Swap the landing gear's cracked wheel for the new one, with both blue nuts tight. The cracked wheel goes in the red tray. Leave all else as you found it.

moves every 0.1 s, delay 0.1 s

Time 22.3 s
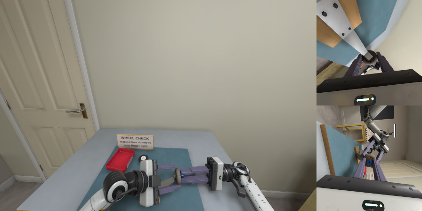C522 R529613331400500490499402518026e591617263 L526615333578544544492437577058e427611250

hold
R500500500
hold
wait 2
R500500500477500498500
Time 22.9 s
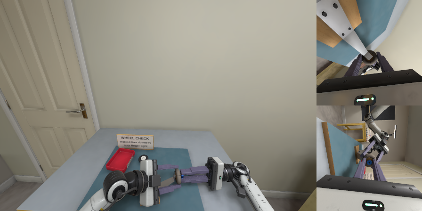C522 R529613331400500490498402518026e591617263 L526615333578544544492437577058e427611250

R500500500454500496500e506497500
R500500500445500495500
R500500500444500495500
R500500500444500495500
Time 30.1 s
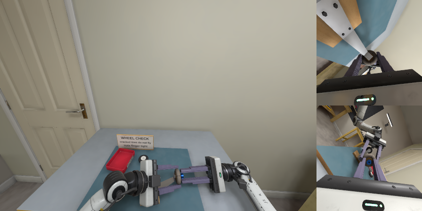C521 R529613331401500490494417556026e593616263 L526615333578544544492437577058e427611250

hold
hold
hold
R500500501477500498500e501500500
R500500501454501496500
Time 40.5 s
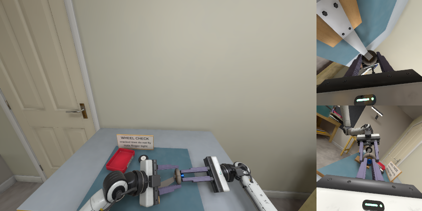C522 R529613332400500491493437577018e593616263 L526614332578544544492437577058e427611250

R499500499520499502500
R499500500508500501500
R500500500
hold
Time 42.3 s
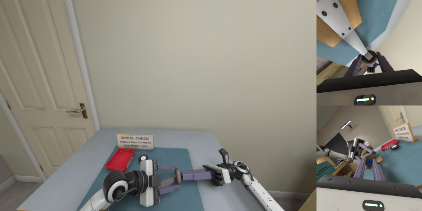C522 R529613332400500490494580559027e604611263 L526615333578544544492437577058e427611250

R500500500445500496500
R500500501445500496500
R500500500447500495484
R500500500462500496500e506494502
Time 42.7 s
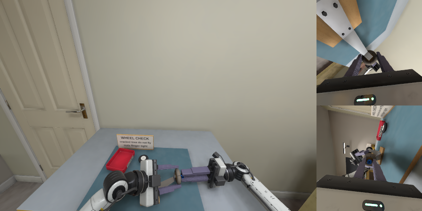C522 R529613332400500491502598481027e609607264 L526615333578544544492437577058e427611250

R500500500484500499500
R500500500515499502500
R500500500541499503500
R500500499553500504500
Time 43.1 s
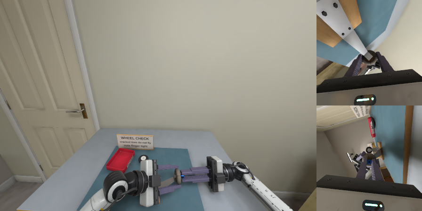C522 R529613332401500490503597476017e607608264 L526615333578544544492437577058e427611250

R500500499556500505500
R500500500556499505493
R500500500555499505500
R500500500555500505500e486509499
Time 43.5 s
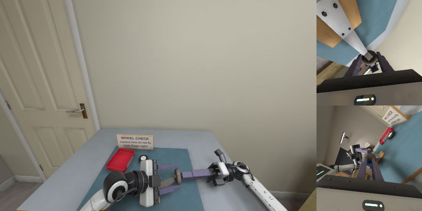C522 R529613331401500490495583555017e603611264 L526615333578544544492437577058e427611250

R500500500556500505500
R500500500556499505500
R500500500555499505500
R500500500555500505500
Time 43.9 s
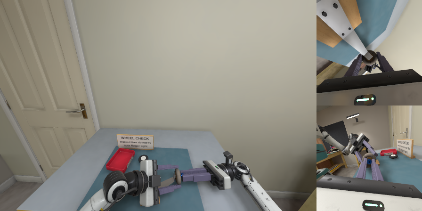C522 R530613332401500490490514598017e598614263 L526615333578544544492437577058e427611250

R500499499556500505500
R500499499556499504500e487505501
R499500499553499504510
R499500500537499503509
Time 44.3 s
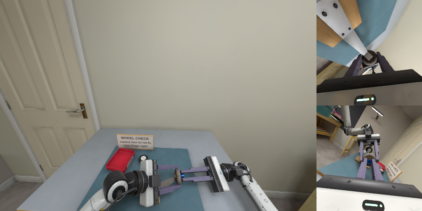C522 R530613332400501490492436577017e593616263 L526615333578544544492437577058e427611250

R500500500517499502500
R500500500486500499500
R500500499459500496500
R500500500446500495500
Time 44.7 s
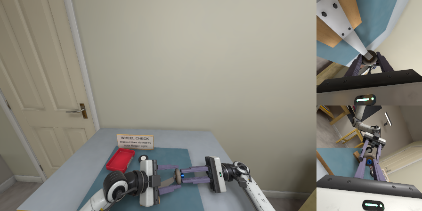C522 R529613331400500490493432573026e594616263 L526615333578544544492437577058e427611250

R500500500444500495500
R500500500444500495500e508497500
R500500500445501495500
R500500500445501495500
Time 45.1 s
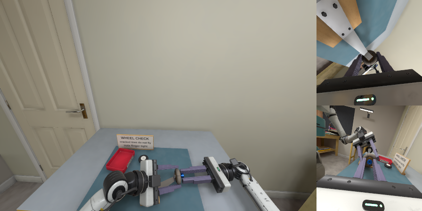C522 R529613331401501490490510599026e598614263 L526615333578544544492437577058e427611250

R501500500444500496500
R500500500444501496500
R500500500445501495500
R500500500445500495500
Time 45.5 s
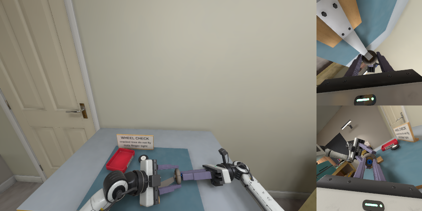C522 R529613331400500490494580559026e604611263 L526615333578544544492437577058e427611250

R500500500444500495500e509493502
R500500500444500495500
R500500500448501495484
R500500500463501497500
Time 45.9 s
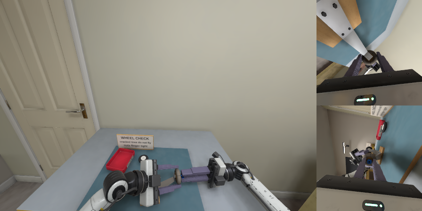C522 R529613331401500489502598481026e608607264 L526615333578544544492437577058e427611250

R500500500483500499500
R500500500514500501500
R500499500541500503500
R500500500554500505500
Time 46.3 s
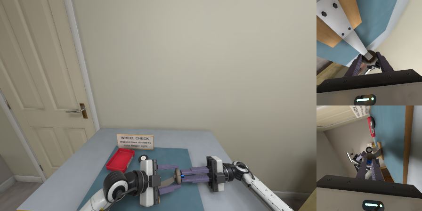C522 R529613331400501490503597476018e608608264 L526615333578544544492437577058e427611250

R500500500556499505500
R500500500555499505492e485509499
R500500500555500505500
R500500500555500505500
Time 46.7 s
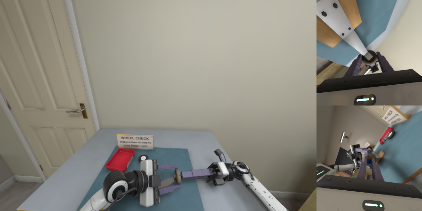C522 R529613331401500490495583555017e602612263 L526615333578544544492437577058e427611250

R500500500556499505500
R500500500556499505500
R500500500555500505500
R500499500555500505500e487506500
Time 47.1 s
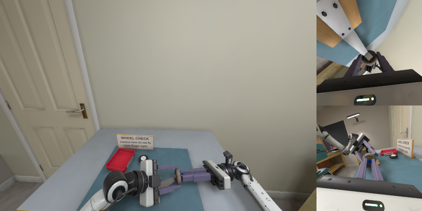C522 R530614331400500490490514598017e598614263 L526615333578544544492437577058e427611250

R500499500556499505500
R500500500556499505500
R501500500555499505500
R502500500555500505500
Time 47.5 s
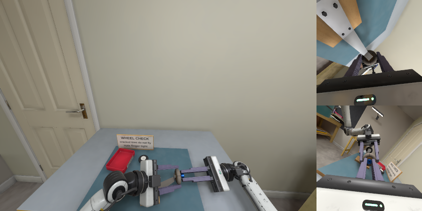C522 R530614332401500490492436577017e593616263 L526615333578544544492437577058e427611250

R502499500553500504500e491504501
R502500500540500503500
R502500500524499502500
R501500500511500501500
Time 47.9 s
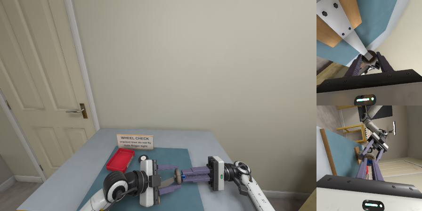C522 R531613332400500490498402520017e590617264 L526615333578544544492437577058e427611250

R501500500503500500500
hold
R500500500
R501500500 L501500500
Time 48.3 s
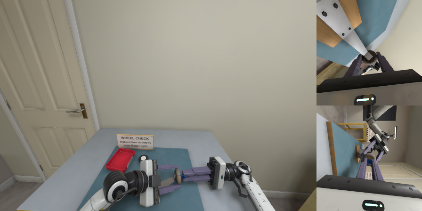C522 R531613332401501490498401515017e590617264 L526615333578544544492437577058e427611250

R508500501 L504500501
R516500501 L509500501
R524500502 L513500501
R527500502 L516499501
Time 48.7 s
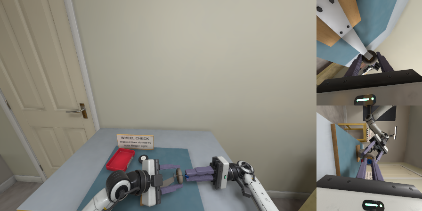C522 R537613332401500490498401515017e594615265 L530615333578544544492437577058e430611251

R523500502 L515494501
R517500502 L513488501500500501500
R509500501 L507480501500500504500
L501474502500501507500
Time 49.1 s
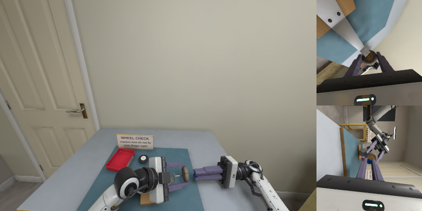C522 R545613333401501490498401515017e597613266 L535610334577546544494437577058e434610255

R500500500499500501500 L493470504500501512500
L487470506500502517500
L479475509500502519500
L473482512500502519500
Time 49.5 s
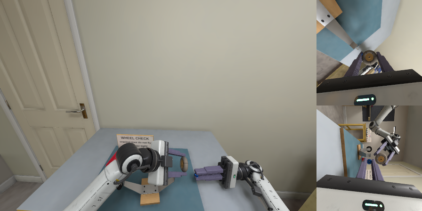C522 R545613333401500490499401515017e597613266 L529598336565563542510437577058e435596269

L466490516500502519500
L460496518500502519500
L454501519500502519500
L451505520500502520500
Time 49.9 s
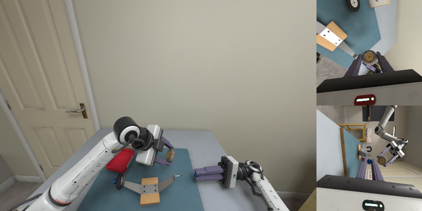C522 R545613333401500490499401515017e597613266 L513595343547579540530443577058e431582277

L448510522500502520500
L448514522500502519500
L447516522500501519500
L447518522500501519500
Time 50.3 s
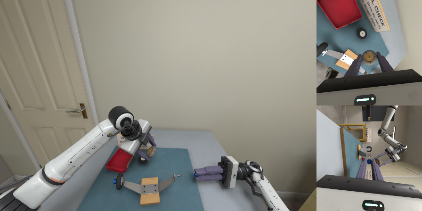C522 R545613333401500490499401515017e597613266 L490601352523590538547455576058e426573279

L447519522500502519500
L449520521500502519500
L452520519501502519500
L456520518501502519500
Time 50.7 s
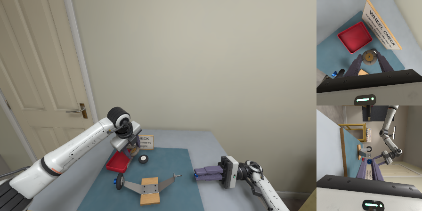C522 R545613333401500490499401515017e597613266 L467609361498593537560471575058e423569280

L461519516501502520500
L467517513500502520500
L475515509500502518500
L482511506501502516500
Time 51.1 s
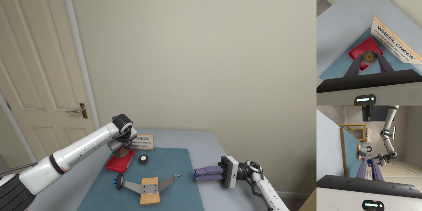C522 R545613333401500490499401515017e597613266 L452617366473589537568490573058e426567282

L489507504501501513500
L494503502500501509500
hold
L499500500500500501500
